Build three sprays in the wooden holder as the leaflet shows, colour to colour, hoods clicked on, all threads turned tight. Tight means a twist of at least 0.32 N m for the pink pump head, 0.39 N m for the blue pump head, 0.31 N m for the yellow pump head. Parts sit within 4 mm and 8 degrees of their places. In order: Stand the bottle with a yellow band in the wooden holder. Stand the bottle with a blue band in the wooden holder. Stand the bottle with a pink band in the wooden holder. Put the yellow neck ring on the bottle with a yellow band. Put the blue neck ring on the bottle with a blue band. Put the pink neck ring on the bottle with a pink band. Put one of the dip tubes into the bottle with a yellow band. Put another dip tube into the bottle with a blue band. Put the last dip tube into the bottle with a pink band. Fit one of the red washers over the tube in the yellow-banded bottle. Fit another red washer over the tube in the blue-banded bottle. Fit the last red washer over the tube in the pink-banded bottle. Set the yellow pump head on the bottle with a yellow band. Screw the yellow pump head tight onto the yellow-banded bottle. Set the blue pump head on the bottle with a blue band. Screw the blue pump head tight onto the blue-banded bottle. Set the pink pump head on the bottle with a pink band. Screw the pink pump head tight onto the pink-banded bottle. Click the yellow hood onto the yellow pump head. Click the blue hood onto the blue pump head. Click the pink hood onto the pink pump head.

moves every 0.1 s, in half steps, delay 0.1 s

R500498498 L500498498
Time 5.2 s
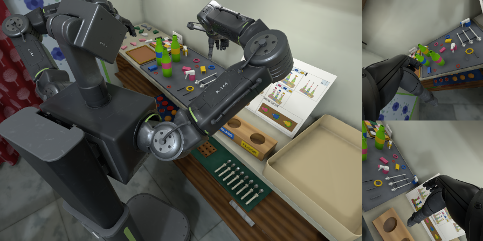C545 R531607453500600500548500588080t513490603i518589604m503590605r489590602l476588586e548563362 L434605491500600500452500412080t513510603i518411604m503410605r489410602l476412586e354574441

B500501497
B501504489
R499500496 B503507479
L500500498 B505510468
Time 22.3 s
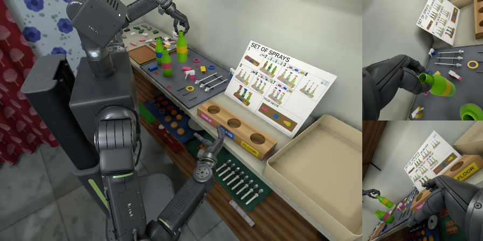C545 R520658390465500594594500535080t513490603i518589604m503590605r489590602l476588586e463661286 L499620531499600501400499509020t513479604i520446605m505446605r492464547l482465543e410603517

L562502375498510498500
L562502375500510500500
L562502375500510500500
L564502375500510498500
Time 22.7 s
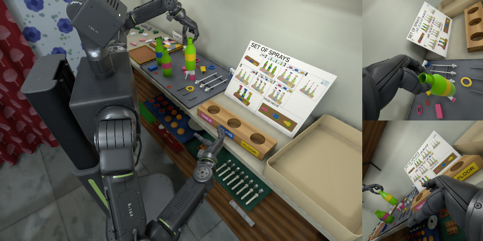C545 R520658390465500594594500535080t513490603i518589604m503590605r489590602l476588586e463661286 L511621510499600501401499515020t513479604i520446605m505446605r492464547l482465543e419604519

L563502377498510498500
L563502377498512498500e595504502
Re497500505 L563500377500512500500e603500497
L563500377500510500500e608498490
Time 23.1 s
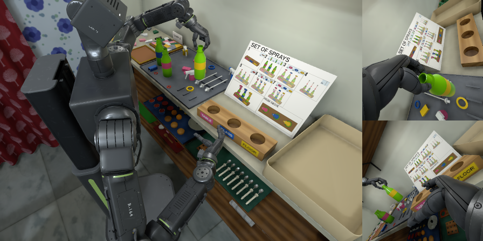C545 R520658390465500594594500535080t513490603i518589604m503590605r489590602l476588586e463661287 L522621488499600501402499521020t513479604i520446605m505446605r492464547l482465543e436605520

L563502377500510500500e610490482
L563500377500510498500e607474474
L563500377500510498500e601462469
L563500377500510498500e601452459
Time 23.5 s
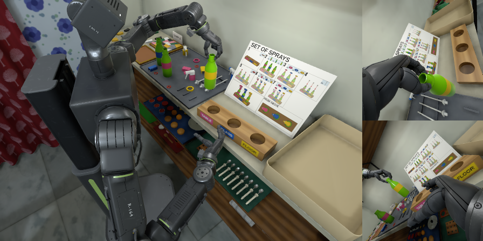C545 R520658390465500594594500535080t513490603i518589604m503590605r489590602l476588586e463661287 L534622466499600501404499527020t513479604i520446605m505446605r492464547l482465543e455601516

L563502379500510498500t499488497e600454451
L563502379500510498500e601464443
L563502379500510498500e599474435
L563502379500510498500
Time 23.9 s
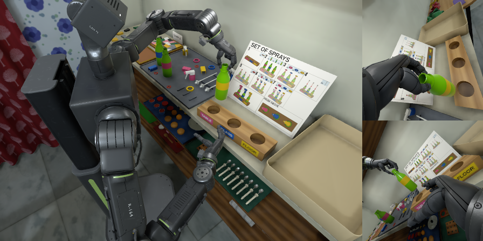C545 R520658390465500594594500535080t513490603i518589604m503590605r489590602l476588586e463661287 L546623445499600501406499533020t512479604i520446605m505446605r492464547l482465543e474594506

L563500379498510498500
L563502377498510498500
L563502379500510498500
L563502379500510498500e576494398
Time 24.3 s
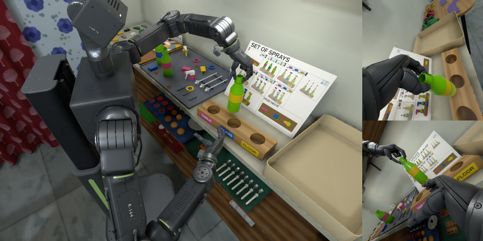C545 R520658390465500594594500535080t513490603i518589604m503590605r489590602l476588586e463661287 L557623423499600501408498539020t512479604i520446605m505446605r492464547l482465543e490592491

L563502379500510498500t502488497e569496391
L561506382500510498500e560498386
L559514390498510498500e550508389
L552524403497510496500e542518399
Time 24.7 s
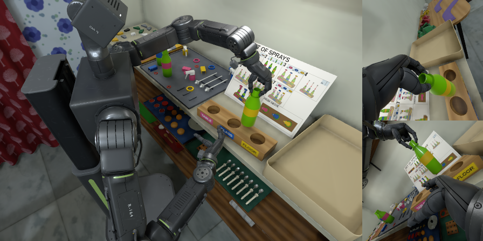C545 R520658390465500594594500535080t513490603i518589604m503590605r489590602l476588586e463661287 L569624402499600502411498545020t513479604i520446605m505446605r492464547l482465543e502591470

L536534432e528520427
L520540461
L508530485500502498500
hold
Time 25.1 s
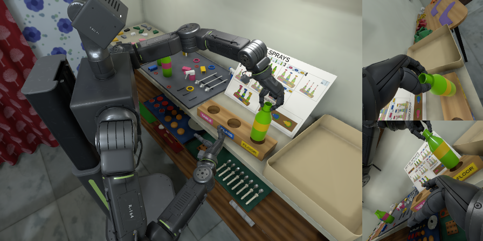C545 R520658390465500594594500535080t513490603i518589604m503590605r489590602l476588586e463661286 L574631392499600501412499547020t513479604i520446605m505446605r492464547l482465543e505595461

hold
L498500502
hold
hold
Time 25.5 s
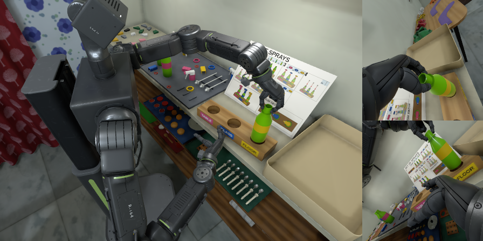C545 R520658390465500594594500535080t513490603i518589604m503590605r489590602l476588586e463661286 L574631392500600502412499548020t513479604i520446605m505446605r492464547l482465543e505595461

hold
L497498505
hold
L497498505
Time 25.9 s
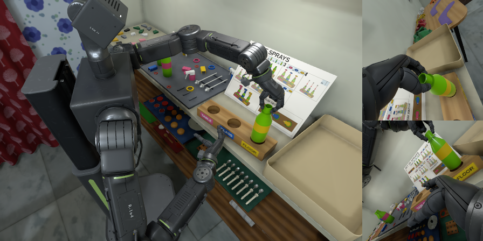C545 R520658390465500594594500535080t513490603i518589604m503590605r489590602l476588586e463661286 L574631393500600501412499548020t513479604i520446605m505446605r492464547l482465543e505595461

hold
hold
L498502500
L500506500502500500500
L500516500
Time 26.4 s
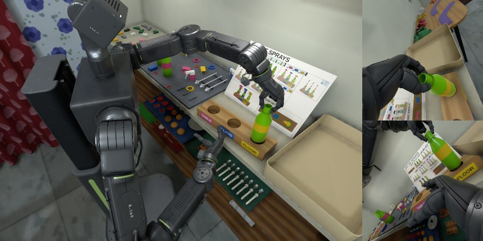C545 R520658390465500594594500535080t513490603i518589604m503590605r489590602l476588586e463661286 L574632393500600501412499548020t513479604i520446605m505446605r492464547l482465543e505596461

L498524500
L498534502
L496538503
L496540503
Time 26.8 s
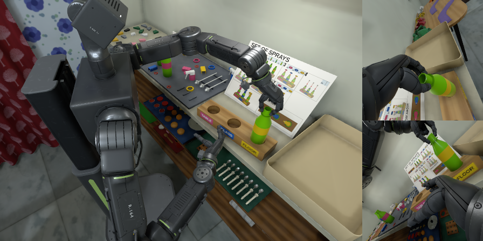C545 R520658390465500594594500535080t513490603i518589604m503590605r489590602l476588586e463661286 L574636393500600502412499548020t513479604i520446605m505446605r492464547l482465543e506598461

L496536501
L498524500
hold
hold
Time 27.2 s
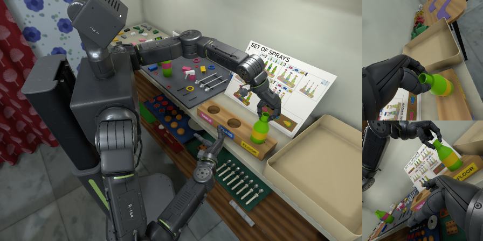C545 R520658390465500594594500535080t513490603i518589604m503590605r489590602l476588586e463661286 L574642392500600502412499548020t513479604i520447605m505446605r492464547l482465543e506601461

Lt501491498i499505499m500504498
L498500502t500497500i500502500m500502500
Lt500501500i500499500m500499500
L498498502t500501500i500498500m500498500
L498492502t500501500i500497500m500498500
L496482503t500502500i500497500m500497500
